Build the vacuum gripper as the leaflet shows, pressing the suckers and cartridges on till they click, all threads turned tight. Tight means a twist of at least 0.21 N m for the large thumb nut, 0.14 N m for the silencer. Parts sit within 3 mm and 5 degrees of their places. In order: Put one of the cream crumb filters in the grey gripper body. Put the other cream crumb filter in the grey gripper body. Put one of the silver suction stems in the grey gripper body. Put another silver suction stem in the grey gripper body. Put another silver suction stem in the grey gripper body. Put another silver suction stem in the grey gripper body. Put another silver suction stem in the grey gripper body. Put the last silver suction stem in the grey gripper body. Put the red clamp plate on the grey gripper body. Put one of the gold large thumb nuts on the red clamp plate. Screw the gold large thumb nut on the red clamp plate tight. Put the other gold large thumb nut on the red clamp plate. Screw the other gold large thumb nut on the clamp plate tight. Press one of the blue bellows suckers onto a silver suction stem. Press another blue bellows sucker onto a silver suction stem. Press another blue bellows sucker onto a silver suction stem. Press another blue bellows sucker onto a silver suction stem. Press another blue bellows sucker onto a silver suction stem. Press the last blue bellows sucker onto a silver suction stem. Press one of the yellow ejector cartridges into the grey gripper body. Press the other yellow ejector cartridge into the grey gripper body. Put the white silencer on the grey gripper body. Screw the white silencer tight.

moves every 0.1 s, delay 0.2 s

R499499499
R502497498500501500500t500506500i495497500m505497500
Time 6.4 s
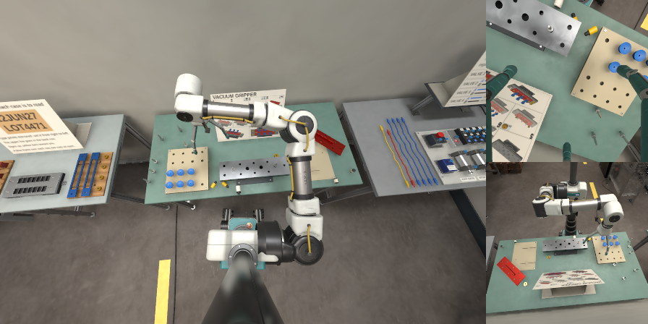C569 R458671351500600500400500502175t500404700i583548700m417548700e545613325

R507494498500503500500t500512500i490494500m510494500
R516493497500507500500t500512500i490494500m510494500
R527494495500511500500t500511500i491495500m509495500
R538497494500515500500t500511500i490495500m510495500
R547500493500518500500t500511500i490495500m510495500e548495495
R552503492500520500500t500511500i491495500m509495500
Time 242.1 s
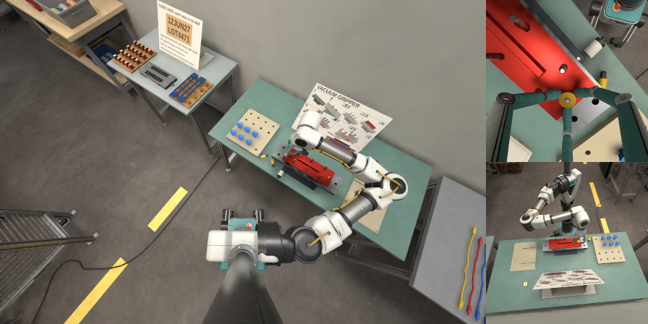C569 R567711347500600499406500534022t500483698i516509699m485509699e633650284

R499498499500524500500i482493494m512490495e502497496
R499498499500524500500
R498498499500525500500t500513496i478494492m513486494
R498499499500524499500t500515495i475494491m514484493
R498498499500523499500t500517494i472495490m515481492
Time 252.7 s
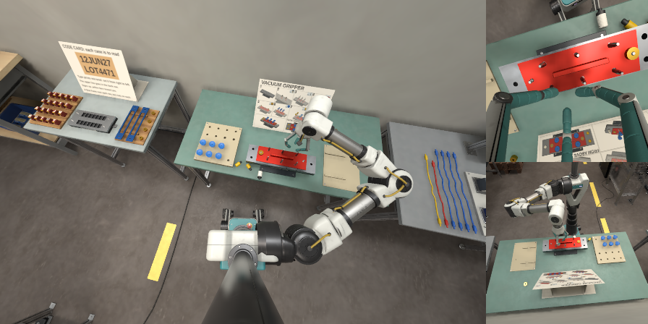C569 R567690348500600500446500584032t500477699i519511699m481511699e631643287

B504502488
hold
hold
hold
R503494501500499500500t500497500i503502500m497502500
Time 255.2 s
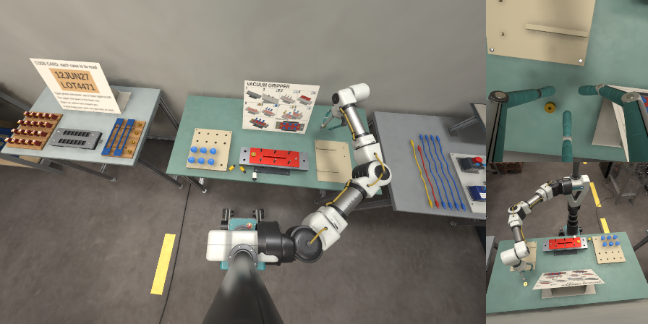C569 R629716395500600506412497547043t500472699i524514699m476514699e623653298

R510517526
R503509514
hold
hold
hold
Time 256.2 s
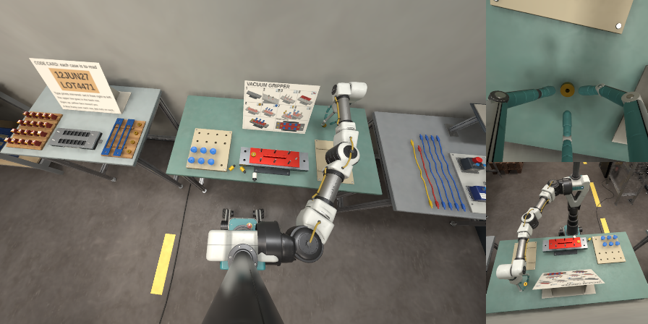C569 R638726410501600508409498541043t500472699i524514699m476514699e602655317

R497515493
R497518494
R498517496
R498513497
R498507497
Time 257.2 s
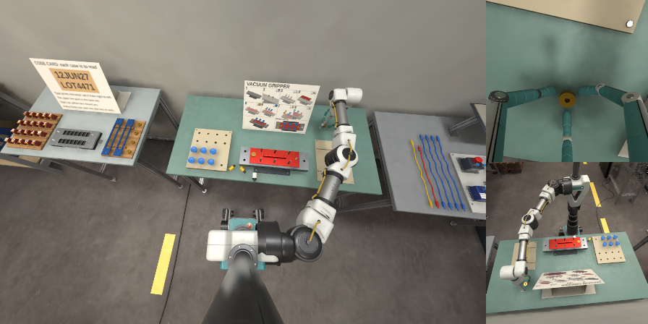C569 R638734409502600508409498541043t500472699i524514699m476514699e603659316

Rt500506498i493496498m508495498
Rt500503500i498499500m502498500
Ri497498501m503498501
Rt500502501i499499501m502499501
Ri498499500
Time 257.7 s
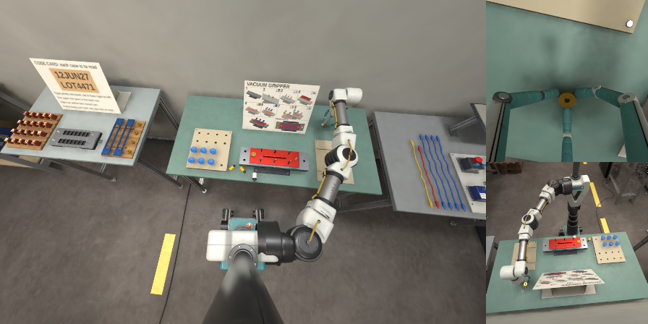C569 R638734409502600508409498541027t500480698i517510698m483510698e603659316

Rt500507498i492495497m509495497
Rt500510497i487492496m514492495
Rt500511496i486492495
R497498496t500510497
hold
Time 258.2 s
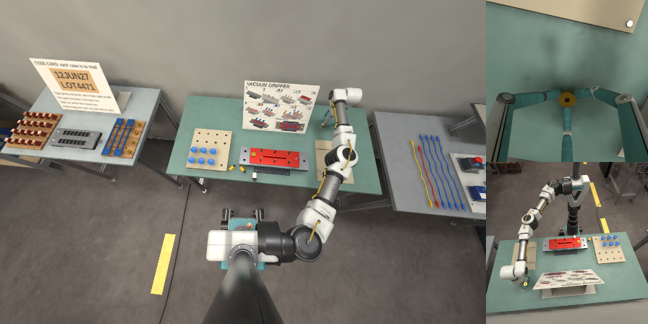C569 R638734409502600508409498541023t500482699i516509699m485509699e603659316

Rm512492495
hold
hold
hold
R497490496
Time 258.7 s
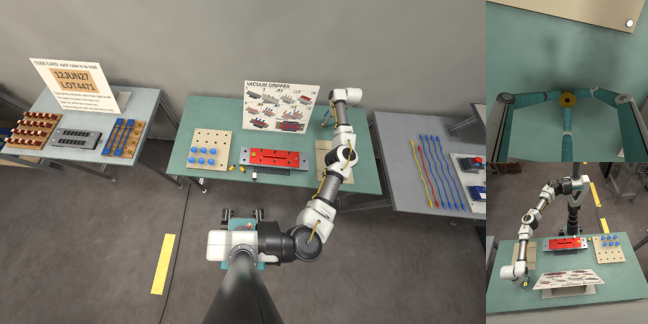C569 R638735409502600508409498541022t500483699i516509699m485509699e603659316

R496481495500499500500
R491472489500495500500e520488486
R484468481500490500500
R477467471499484500500
R470469464498479500500
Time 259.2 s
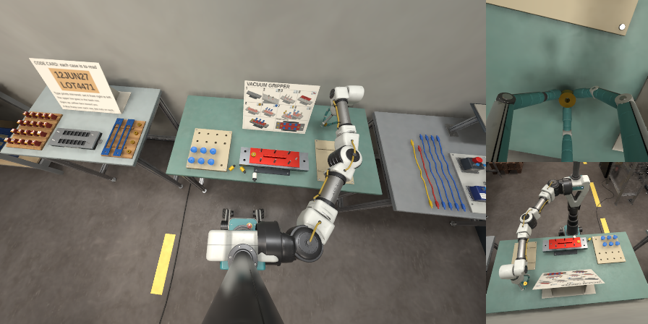C569 R637729408502600509408498539022t500483699i516509699m485509699e605657314

R465470460498476500500
R463472459498474500500
R462474458498474501500
R462477458498474501500
R462479458498474501500e519495473
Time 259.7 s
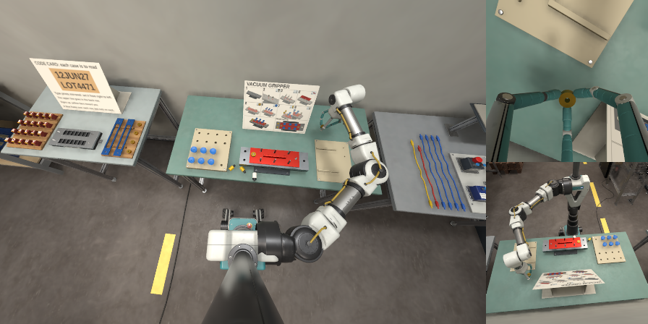C569 R625718395500600507401500510022t500483699i516509699m485509699e623654298

R463479459499474501500e517493475
R463480458499474501500
R463481459499474501500
R463483459498474501500
R463484459498474501500
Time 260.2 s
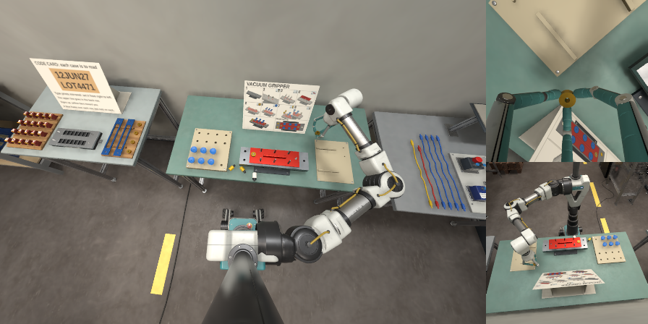C569 R610710378498600506403499474022t500483699i516509699m485509699e632651286

R464485459499474501500
R464485459499474502500
R464486459499474502500
R463488459499474502500
R463490459500474502500i486494495
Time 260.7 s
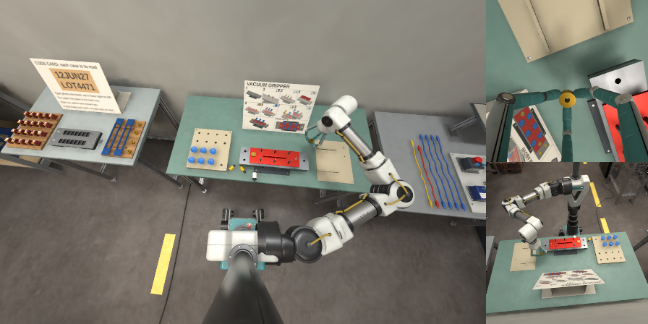C569 R596704362495600503419498441022t500483699i516509699m485509699e636650278

R463491459500474502500e505496487
R465494460500475501500e505496487
R467498463500477501500
R473504470500481501500
R480509478499486502500
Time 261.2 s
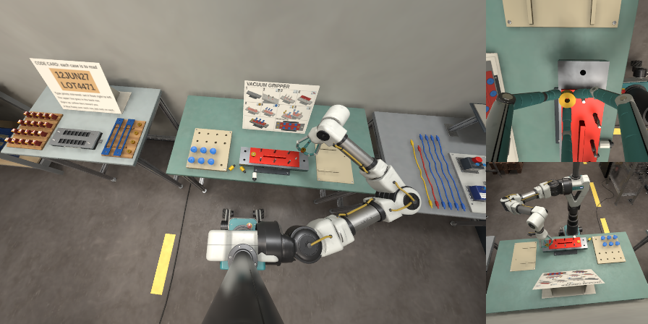C569 R581701346493600502445497416022t500483699i515510699m485509699e638649273

R488509487499492501500
hold
Ri487492495
hold
hold
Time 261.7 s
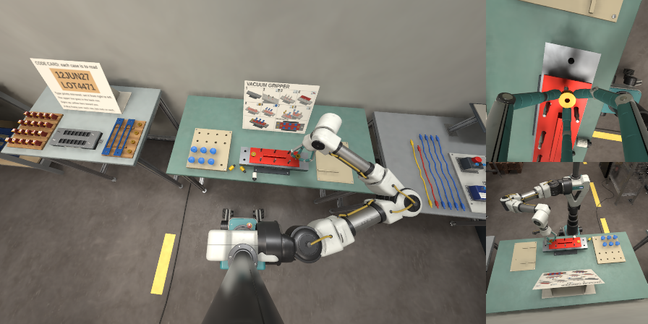C569 R575704339492600500459496409022t500483699i515510699m485509699e639650271

R500504500501500500500
R500509501502500499500
R500512501
R500511501
R500511500
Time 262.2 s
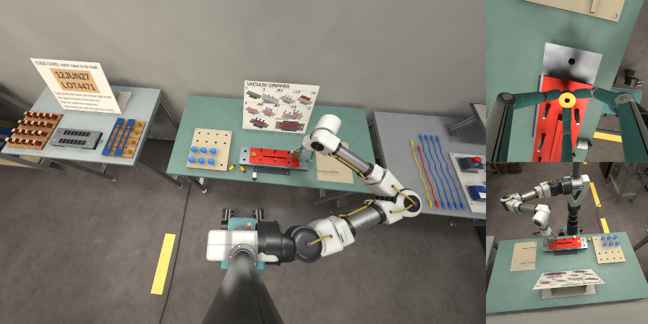C569 R575706340492600501459497409022t500483699i515509699m485509699e639650271

R499511499
R499508499
hold
hold
hold
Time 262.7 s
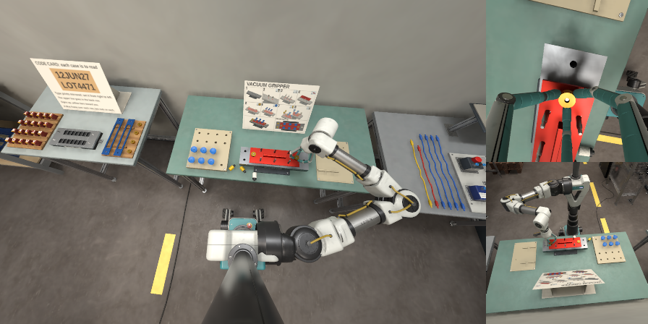C569 R576711340492600501459498409022t500483699i515509699m485509699e640652270

R499501499t500505499i494496498m507496498
Rt500499500i500500501m500500501
Ri501500500m499500500
Rt500498500i501501500m499501500
Rt500498500i502501499m498501499
Rt500498500
hold
Rt500499500m498501500
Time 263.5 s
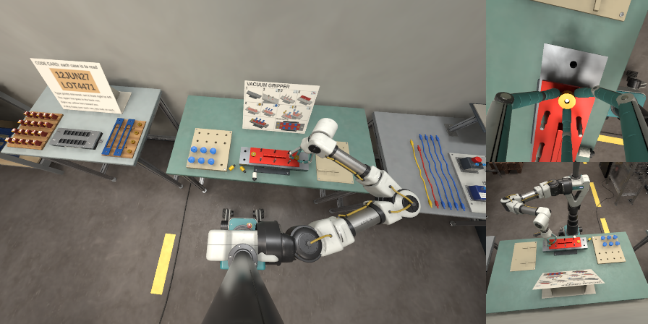C569 R576711340492600501459498409028t500479699i518511698m482510699e640652270

R499496499t500498501i501501501
R499491499m498501501
R498487499500500498500i501501501
R497485499499500496500
R496488499499500494500i501500500
R497492499499500494500
R498496499499500495500
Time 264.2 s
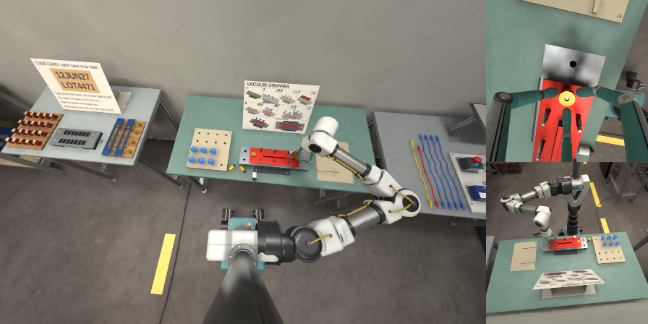C569 R576708340494600501459499409033t500477700i520512699m479511700e639651271

hold
hold
hold
hold
hold
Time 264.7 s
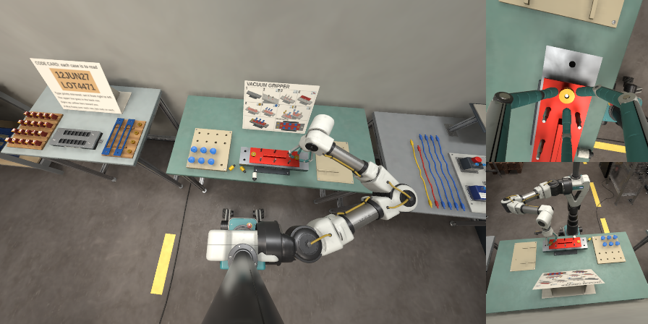C569 R576707340500600500459500409034t500477700i520512699m479511700e638651275

hold
R498498499500497500500
R498498499500482500500
R498498499500465500500
R499499499500452500500e500499499
R499499499500446500500
R499498499501444500500
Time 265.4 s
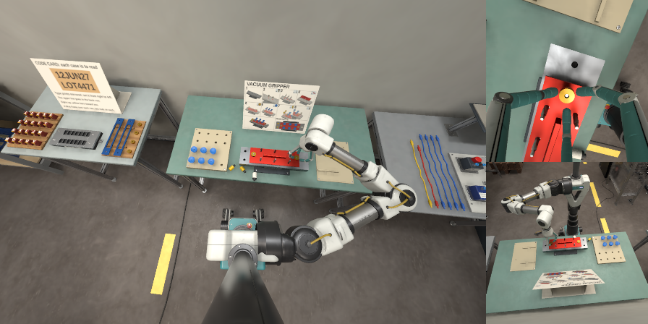C569 R576707340500600500473500404034t500477700i520512699m479511700e638651275

R499498499501444500500
R499498499501444500500
R499499499500446500500
R499499499500461500500
R499499499500478500500
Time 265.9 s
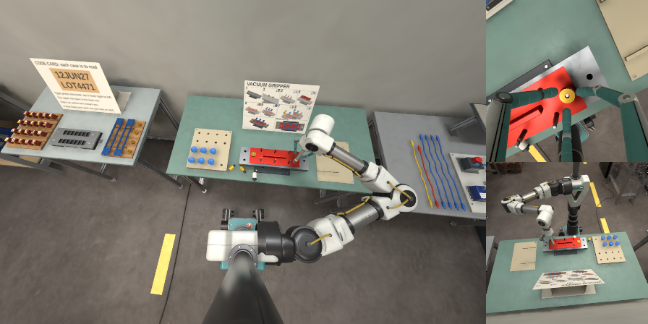C569 R576706340500600500548500412034t500477700i520512699m479511700e638651275

hold
Rt500504500i498499500m503499500
Rt500506500i493496500m508496500
Rt500506500i491495500m505498500
Rt500506500i496498500m505497500
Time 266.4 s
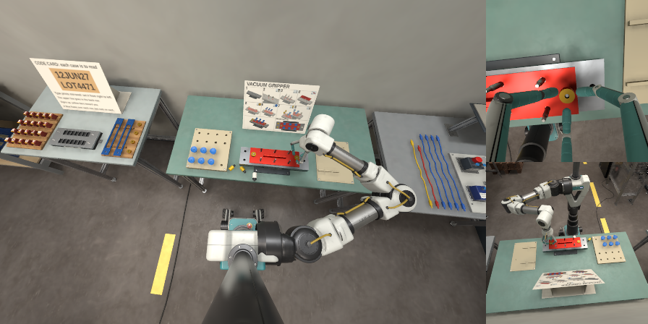C569 R576706340500600500575500433033t500478700i520512699m480511700e638651275

Rt500505500i496498500m504498500
Rt500510497i489494496m513492496
Rt500501500i498499500m502499500
Rt500499500
R498499499500501500500m495503502
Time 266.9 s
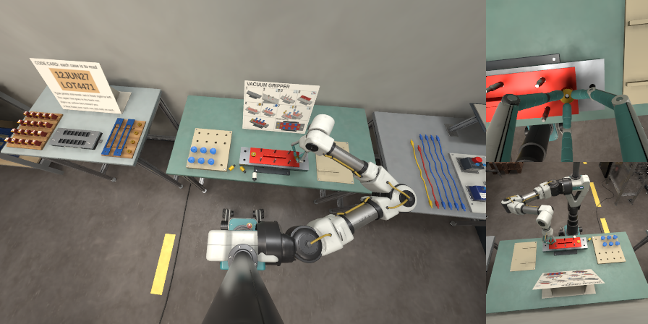C569 R576706340500600500575500433010t500488699i510506699m490506699e638651275

R498502499500506500500
R498506499500514500500e501499497
R499506499500532500500e502499495
R499503499500551500500e501499497
R499503499500565500500
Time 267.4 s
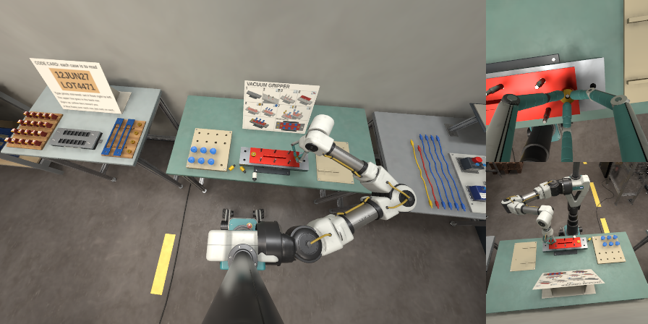C569 R575707340500600500571500429012t500487699i511506699m489506699e638651275

R499503499500572500500
R499503499500574500500
R499503499499574500500m498499501e502499496
R499503499499574500500
R499503499499574500500i499503501m498499501
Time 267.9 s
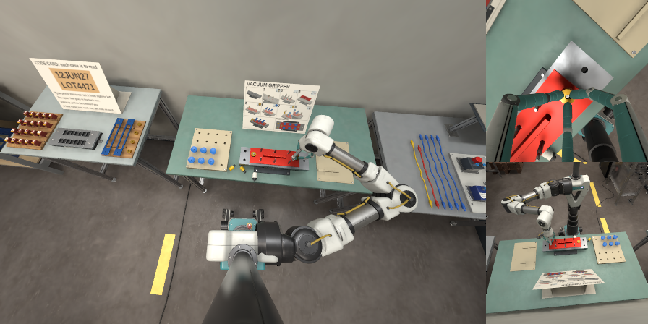C569 R576707340500600501496501400012t500487699i511505699m490507699e638651275

R499503498500574500500
R499503498500575500500m497499501
R499503498500575500500i500504502e500499498
R499503499499575500500t500501500m498499502
R499503499499574500500
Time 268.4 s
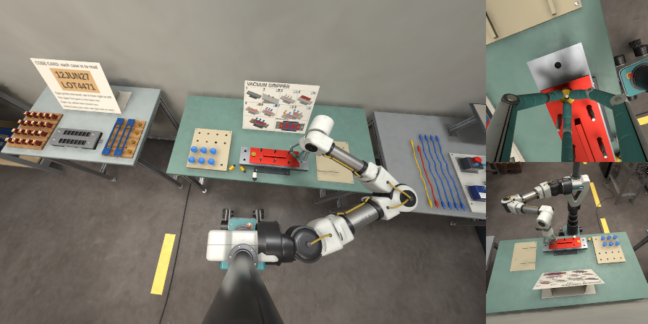C569 R576707340500600501413500451012t500487699i511505699m489506699e638651275

R499503499499574500500t500502500i501505502
R499504499499574500500e502499496
R499504498499575500500i501506502e501498497
R499504498499575500500e501498497
R499504498500575500500e500500498
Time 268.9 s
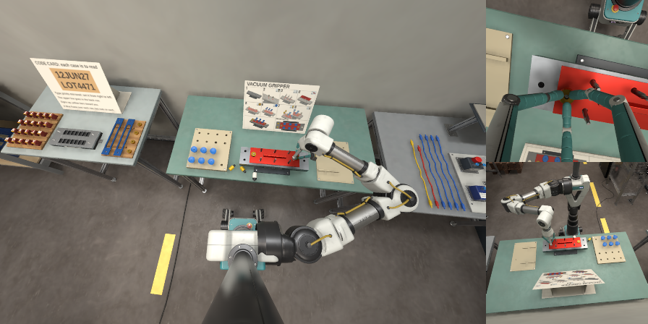C569 R576707340500600500413500550011t500487700i510505700m489506700e638650275

R499504499500574500500i502505501e501500497
R499504499500574500500i503506501
R499504499499574500500
R499504499499574500500
R498504499499575501500i503503501m498499500
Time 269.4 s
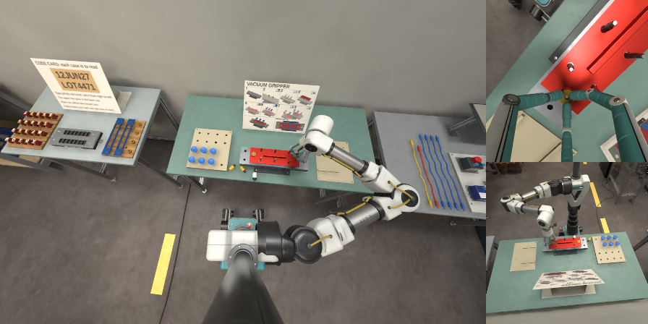C569 R576707341500600501498499600012t500487700i510507700m489506700e638649275

R498504498500575500500
R499504498500575500500i503502501e503499494
R499504498500574500500i504501501
R499504499500574500500
R499504499500571500500i504500501
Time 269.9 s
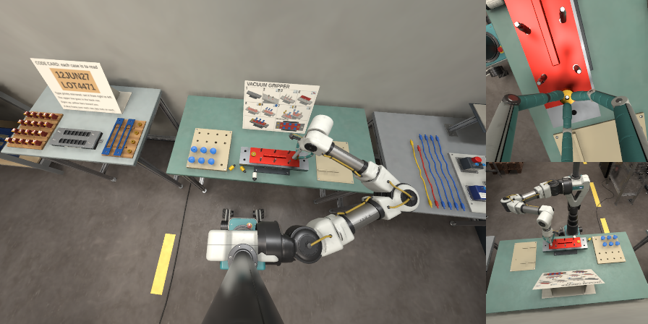C569 R576708341500600500585500553013t500488700i510509699m489507699e638649275

R499504499500552500500
Ri504499501m498497501
Ri504499502
Ri504498502
hold
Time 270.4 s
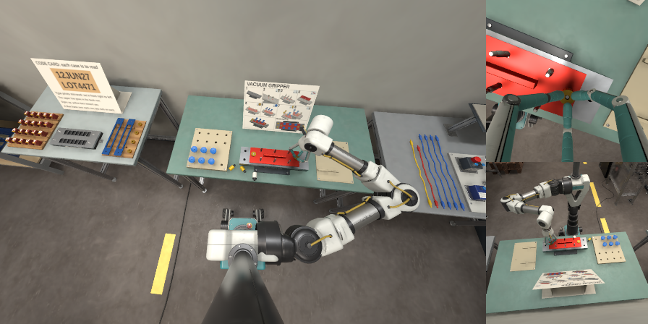C569 R576708341500600500596500473013t500488700i511508699m489507699e638649275

Rt500501499m498497501
R499502499499499500500
R498499499499496500500i504498501m498497501
R498498499500482500500t500499500
R498498499500461500500i504498501
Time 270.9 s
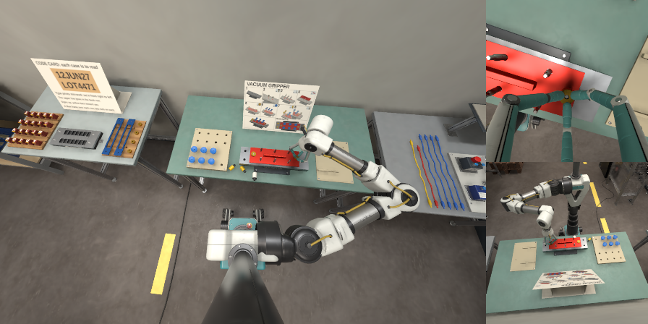C569 R576708341500600500596500470011t500488699i511507700m489506699e638649275

R499498499500442500500t500499501m498499501e502498496
R499498499500432500500i501499501
R499498499500428500500i498500500m500502500
R499499499500426500500i497501499m501502500
R499499498500426500500i497501499m502502499
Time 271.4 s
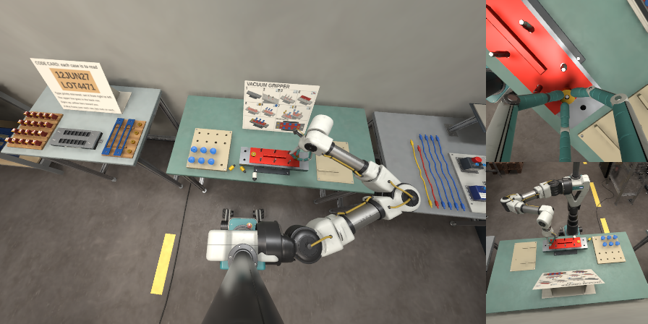C569 R576707340500600500595500532015t500487700i515505701m487504701e638648275

R499499499500426500500
R499499499500426500500e500501499
R499499499500425500500
R499499499500425500500
R499498499500425500500
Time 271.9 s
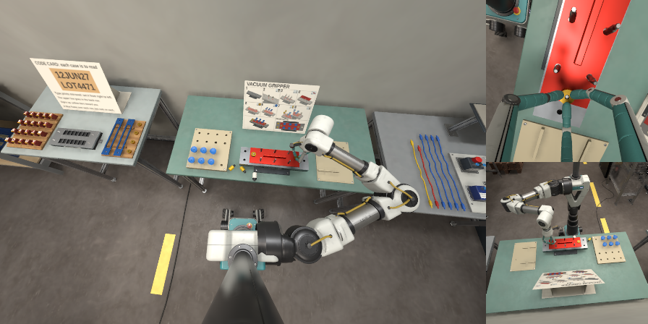C569 R576707340500600500521500598012t500487700i511506700m489506700e638649274

R498498499500426500500e500501499
R498499499500426500500
R498499499500426500500
R499499499500426500500
R499499499500425499500e500501500
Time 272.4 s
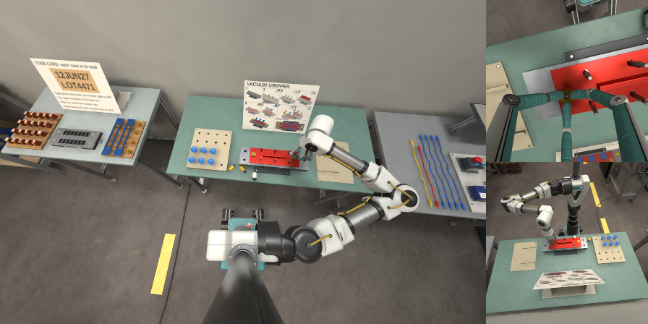C569 R576707340499600500427500568012t500487700i511506700m489506700e638649274

R499499499500425499500
R499499499500425500500
R499499499500426500500
R499499499500426500500
R499499499501426500500e500500498
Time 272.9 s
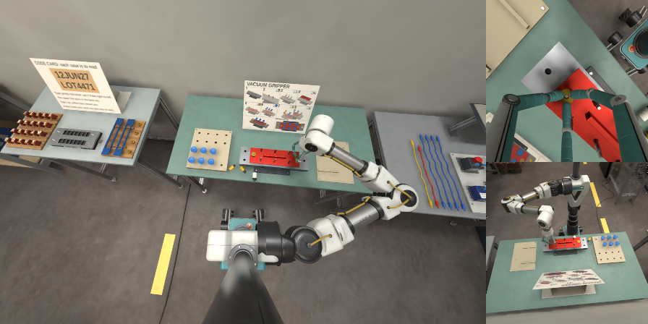C569 R576707340500600500404500471012t500487700i511506700m489506700e638650275

R499498499501426500500
R499499499500426500500
R499499499500426500500
R499499499500425500500
R499499499500425500500e501502498
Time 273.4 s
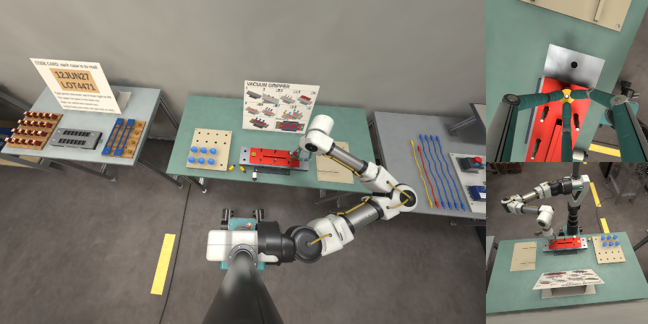C569 R576707340500600500475500403012t500487700i511506700m489506700e638651275

R499498499501425500500
R498500499501441500500
R498503499500469500500
R499504499500504500500
R499504499500536500500e501499497
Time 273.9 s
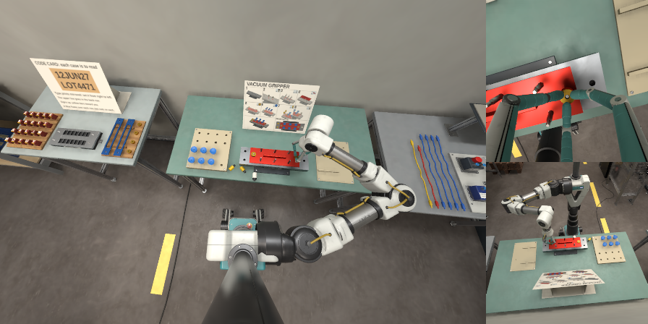C569 R576707340500600500566500425012t500487700i511506700m489506700e638651275

R499504499500558500500m500501500e501498497
R499504499500569500500e501498497
R499504499500574500500e501500497
R499503499500575500500i499502501e502500496
R499503498500575500500m499499501
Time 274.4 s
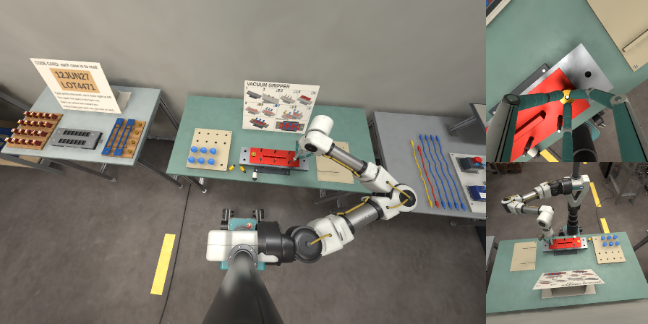C569 R576707340500600500516500401012t500487700i511505699m490507699e638651275

R498503498500575501500i499503501
R498503499500575501500
R498503499500575500500i499504501
R499503499499575500500e502499496
R499504499499575500500i499505501
